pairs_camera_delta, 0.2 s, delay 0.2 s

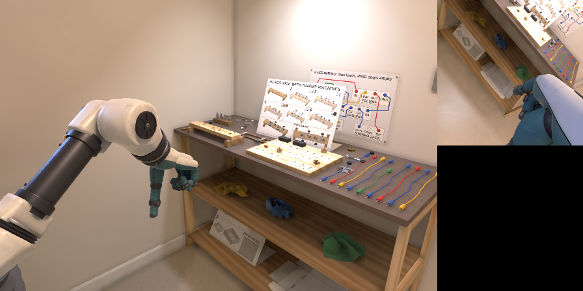R -97 112 633, 1 94 35, 51 -31 80, 72, tips 15 -12 123, 15 106 124, 6 44 75, -10 40 66, -22 39 60. Base. Camera 510, -2 -94 -35

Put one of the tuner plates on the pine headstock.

position x=+0 y=+0 z=+1 rotation rx=-0.1 ry=+0.0 rz=+0.1 grip=-1 thumb thumb_x=+0 thumb_y=+0 thumb_z=+0 index index_x=+0 index_y=+0 index_z=+0 middle middle_x=+0 middle_y=-1 middle_z=+1 ring ring_x=+0 ring_y=+0 ring_z=+0 little little_x=+0 little_y=+0 little_z=+0 | base forward=+41 left=-9 turn_left=+3.5
